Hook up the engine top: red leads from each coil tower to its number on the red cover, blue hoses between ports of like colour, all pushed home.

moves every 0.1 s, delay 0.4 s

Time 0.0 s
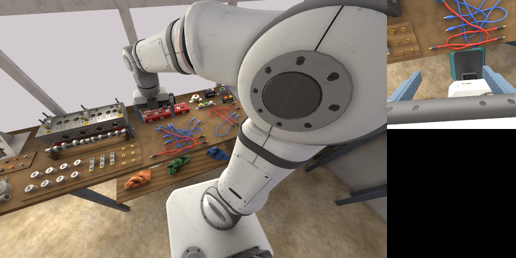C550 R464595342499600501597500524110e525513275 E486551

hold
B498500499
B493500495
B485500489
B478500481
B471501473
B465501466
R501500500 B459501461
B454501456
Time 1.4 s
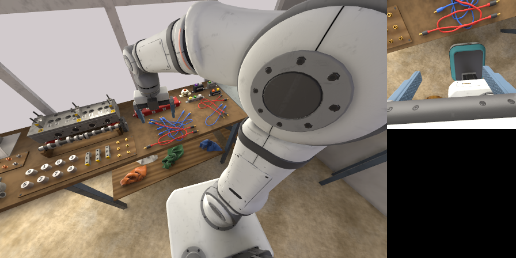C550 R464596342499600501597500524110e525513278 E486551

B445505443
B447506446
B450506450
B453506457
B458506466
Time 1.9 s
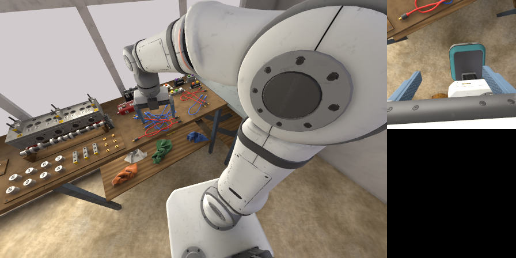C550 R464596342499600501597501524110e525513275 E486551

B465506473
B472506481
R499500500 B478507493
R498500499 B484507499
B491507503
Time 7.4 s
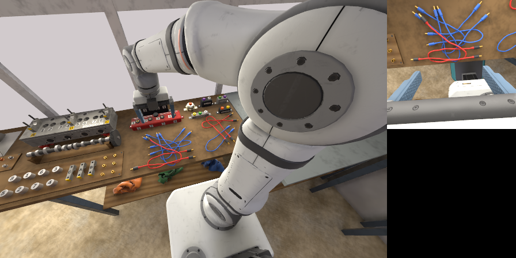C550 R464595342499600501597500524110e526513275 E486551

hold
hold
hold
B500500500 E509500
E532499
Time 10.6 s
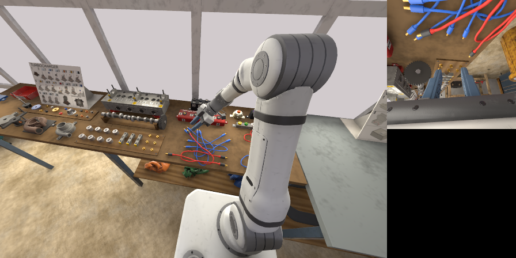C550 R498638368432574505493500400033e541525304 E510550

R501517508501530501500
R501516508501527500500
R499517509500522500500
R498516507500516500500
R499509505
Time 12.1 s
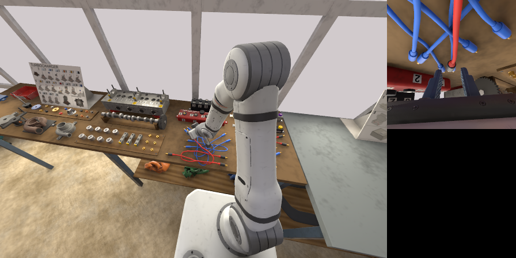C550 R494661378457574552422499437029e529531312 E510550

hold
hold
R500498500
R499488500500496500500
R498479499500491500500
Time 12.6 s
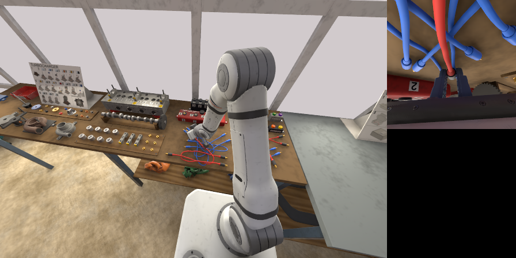C549 R493664379457574552422500437015e527534316 E510550

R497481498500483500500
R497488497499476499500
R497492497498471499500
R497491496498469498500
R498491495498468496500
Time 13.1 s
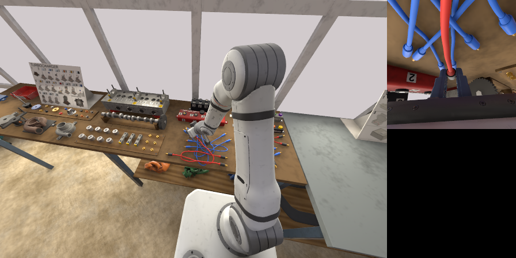C549 R492657379451574546432500427016e530530312 E510550

R499491495499467494500
R500491496499467493500
R501490497499467491500
R502490499501468489500
R503490500503469487500
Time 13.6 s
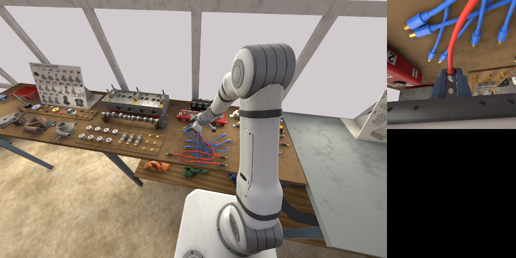C550 R491652378439578512481500402015e535532315 E510550

R503489502505470485500
R503489504507472483500
R502490507510474482500
R501491510513476481500
R501492514516479480500
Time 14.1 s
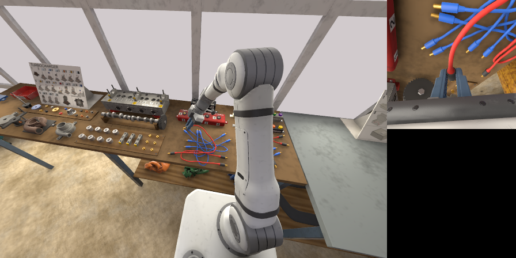C550 R492646378463591483543500410015e530534317 E510550

R501493516519482480500
R500494518521485480500
R500494519524487480500
R499494520526490480500
R499495519527493481500
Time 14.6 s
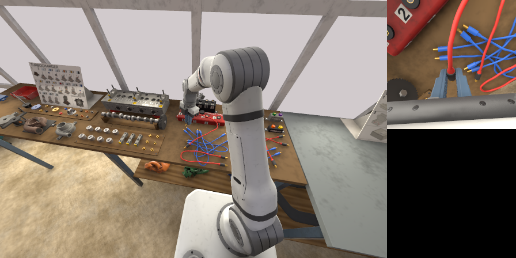C550 R492642384499600499573500432015e522532312 E510550

R496495522525495483500
R493496526522497485500
R488498535516499490500
R482501544508499495500
R485505545
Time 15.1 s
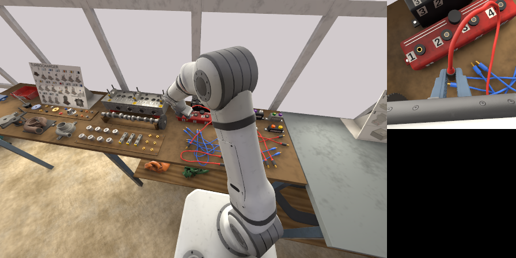C549 R491639395529585544584500445015e513532307 E510550

R493511536501500500500
R499510522
R500505509
hold
R501500499
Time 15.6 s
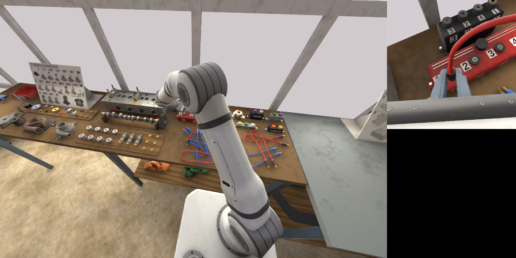C550 R484641415536574556584500446015e504544318 E510550

hold
hold
hold
hold
hold
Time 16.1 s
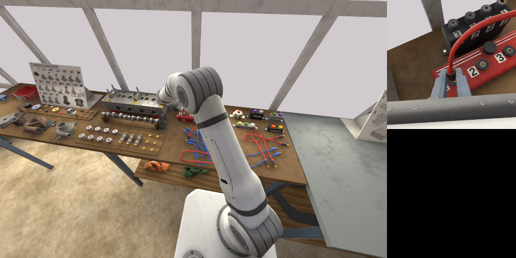C550 R484642417536574557584500446015e504546319 E510550

hold
hold
hold
hold
hold
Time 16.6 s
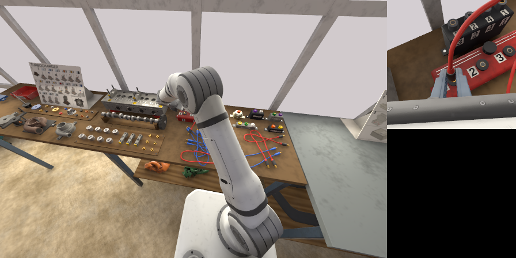C550 R484642417536574556584500446015e504546319 E510550

hold
hold
hold
hold
hold
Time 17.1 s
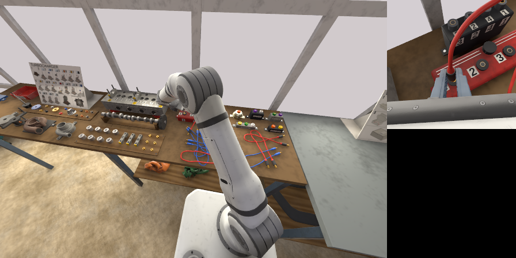C550 R484642417536574556584500446015e504546319 E510550

R502508502
R504515504
R503514504
R501507501
R500505499502500499500
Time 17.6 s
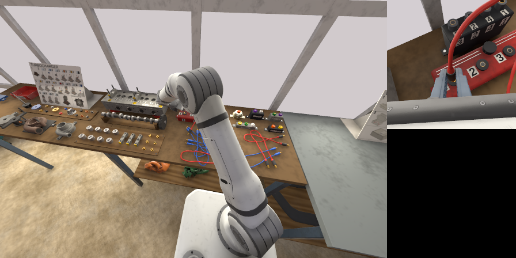C549 R485645418536574556584500446015e504546320 E510550

R499506499504500497500
R499506497510500493500
R498504496516500490500
R498507497513500492500
R499507498506500496500
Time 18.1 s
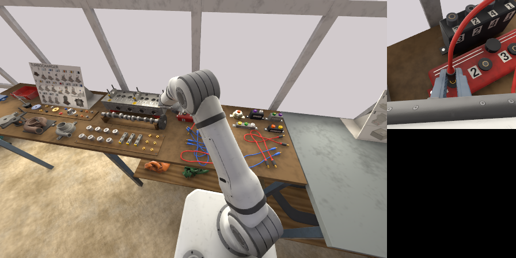C549 R485649418539570560584500446015e502549322 E510550

hold
R500506499
R500505499499500500500
hold
hold
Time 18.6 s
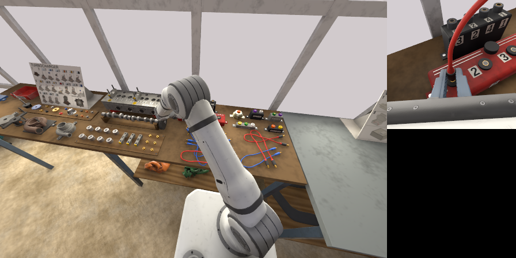C549 R484650417545556570584501446015e497553322 E510550

hold
hold
hold
hold
hold
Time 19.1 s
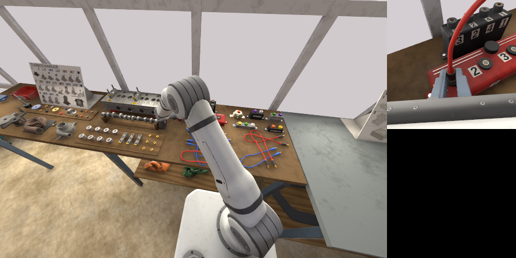C549 R484651417545555570584500446015e497553322 E510550

hold
hold
hold
R500504499
R500506499498500501500
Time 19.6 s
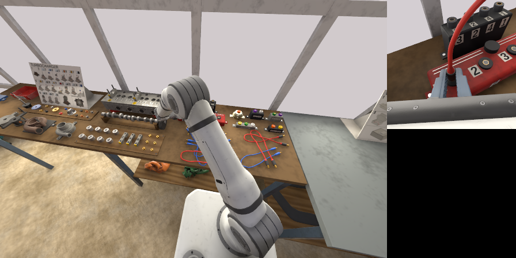C549 R484651417545556570584500446015e497553322 E510550

R501511499496500501500
R502517498
R502521498496500501500
R502523497495500501500
R502524498
R502520498
R501509499496500501500
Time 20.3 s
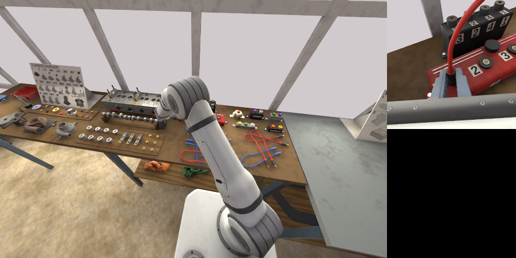C549 R484652418544555570584501446015e496554324 E510550

R500499500498500500500
R500497501
hold
hold
R499497500501501500512
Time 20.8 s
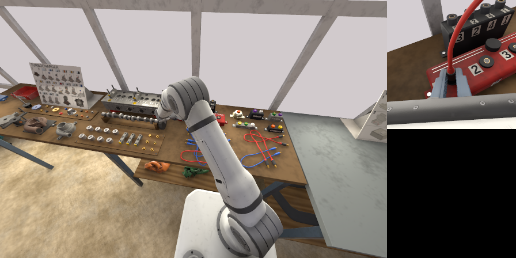C550 R485652417544557570584500446015e497553322 E510550

hold
hold
hold
R499499498
R494491490
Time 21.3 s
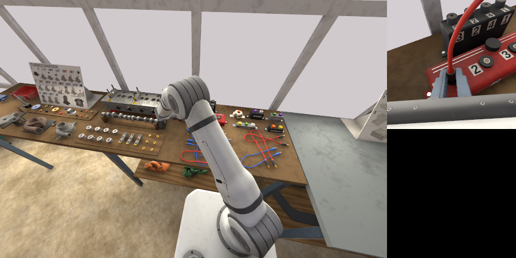C550 R484652417545557569584500446020e497553322 E510550

R489481479499500501503
R487476469492500505500
R491477464483502510500
R504485463475503515500
R517494463471503519500
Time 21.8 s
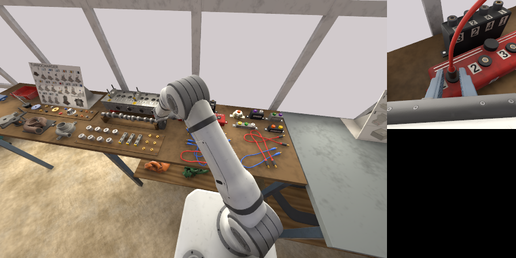C550 R482648413544557569584500446030e497550318 E510550

R526501466469504522500
R529506469468504523500
R526514473468503523500
R521520476471503522500
R511524483478502518500
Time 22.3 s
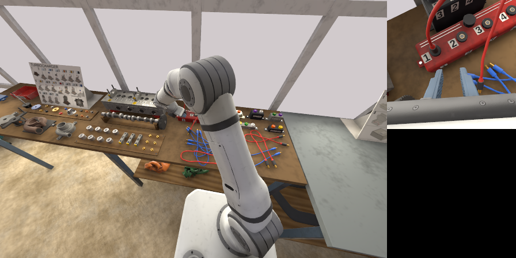C549 R486641394525590535582500442030e511534309 E510550

R504523490485502512500
R501514496492501506500
R500505499
R500500499
hold
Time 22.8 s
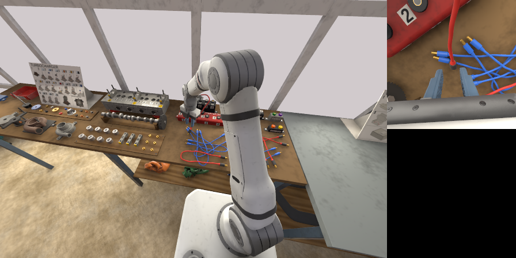C550 R495651383493599491579500439030e523537318 E510550

R500502500500500500494
R500511499497498501500
R499521498495497503500
R499525498496497503500
R499521498
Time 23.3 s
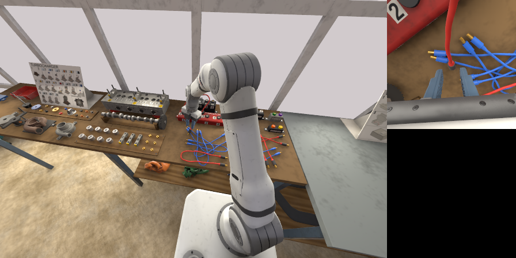C550 R495653383491599489579500439030e523538319 E510550

R499512497
R499505499500500500476
R500501500
hold
hold
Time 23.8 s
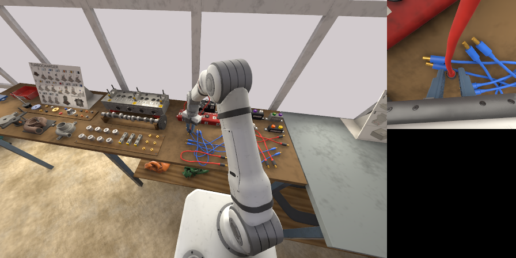C550 R494663382488598483581500442024e522543325 E510550

R501497500500499500500
R502486501501495500500
R503473502501489500500
R506467505503479499500
R509468509505470498500
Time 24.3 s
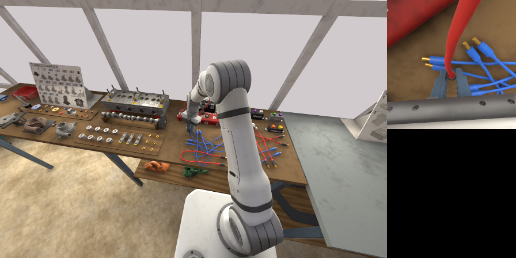C550 R494663382488598483582499442015e522543325 E510550

R511469512507466498500
R513469515509466498500
R516469519511467499500
R518471523513468501500
R521476528516469504500
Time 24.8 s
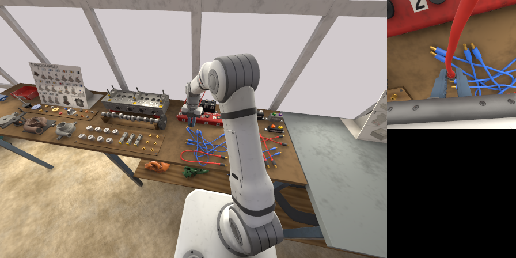C550 R499645386498599489599501487015e524537319 E510550

R524482532518471506500
R526490537520474509500
R525496538522477512500
R524497536522482514500
R522496533521486516500
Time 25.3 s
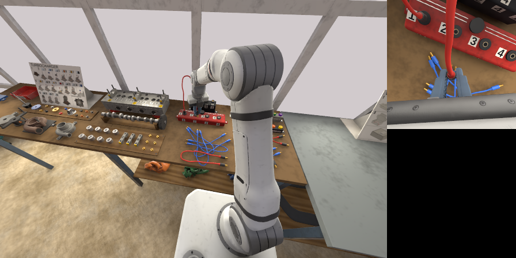C549 R509633399494599513592501539015e531530312 E510550

R525497535517490514500
R533498541511495508500
R534501544505498503500
R526505540
R516506530
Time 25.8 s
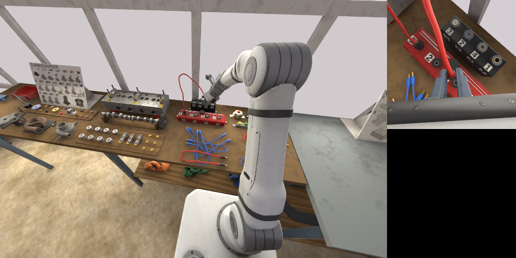C549 R522631418464584541576501566015e543532316 E510550

R507503515
hold
R499499499
hold
hold
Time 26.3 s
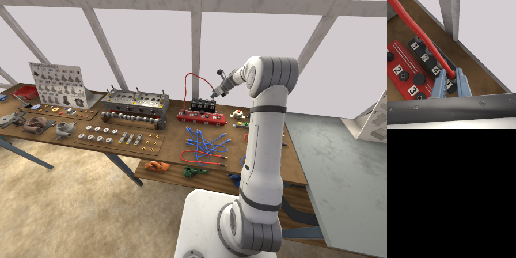C550 R534633435461581544574500567015e550543327 E510550

R501502498502500502500
R502505498503500503500
R503507499502500503500
R501509499
R500511499500500500500
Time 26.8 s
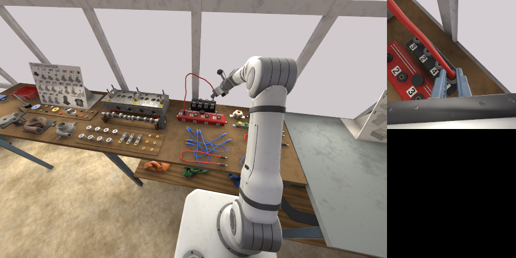C549 R534634435460579545574500567015e550542327 E510550

R500513498499500499500
R500519497497500499500
R499525496495499498500
R499531496494499497500
R499535496493499497500
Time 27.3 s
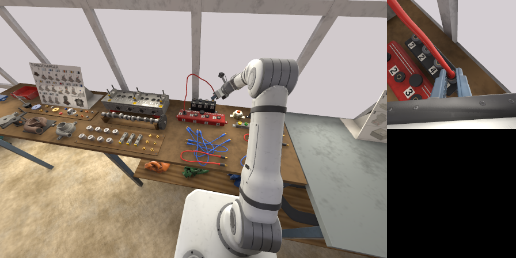C549 R535636436458578547575499567015e551543329 E510550

R499536495
R500501504500500500500
R500502503500500500500
hold
hold
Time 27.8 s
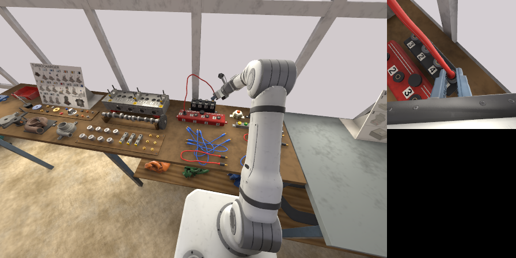C549 R535638436459578547574499567015e551544330 E510550

hold
R500502502
R500501501
R500500501
R500503500499501499500
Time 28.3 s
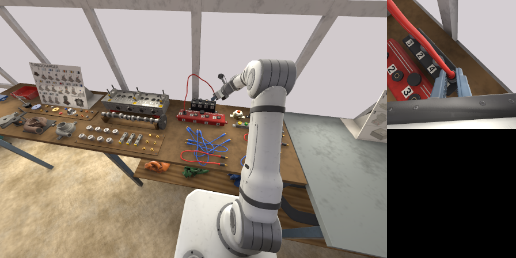C549 R535638435459578546574500567015e551544329 E510550

R500508499496501497500
R499514498494501495500
R499520498494500496500
R499523497497499499500
R499523496501499504500
R500522497501500505500
